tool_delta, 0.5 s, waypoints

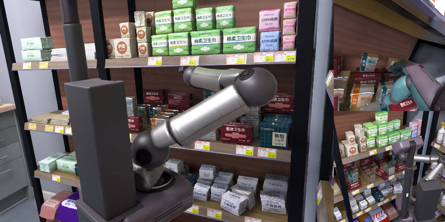R 192 255 1167, 10 85 51, 79 -38 48, 79, tips 15 0 125, 21 94 126, 4 93 126, -13 94 122, -28 95 107. Base. Camera 1330, -2 25 97, 100 7 0

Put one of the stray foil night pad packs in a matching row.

R391611469494516442499t500501500i500500500m500500500r500500500l500500500 B500500500
